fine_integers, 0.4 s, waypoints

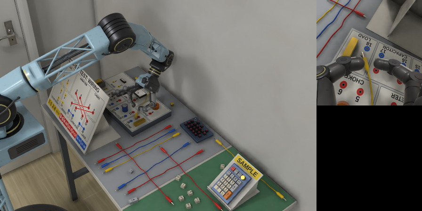R 658 -33 84, -69 -11 -71, -32 93 16, 16, tips 0 -21 158, 30 125 157, 0 18 160, -30 125 157. Base. Camera -204 -1207 1358, 49 58 -65, 76 -64 1
65834,-3302,8368,4609,-23221,-306,1592,0,-2084,15831,3034,12453,15680,0,1838,16031,-3034,12479,15683,0,0,0

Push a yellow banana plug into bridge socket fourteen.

65769,-3231,7732,4552,-23223,-331,1885,0,-2219,15827,3034,12379,15744,0,1967,16044,-3034,12520,15709,2,1,2
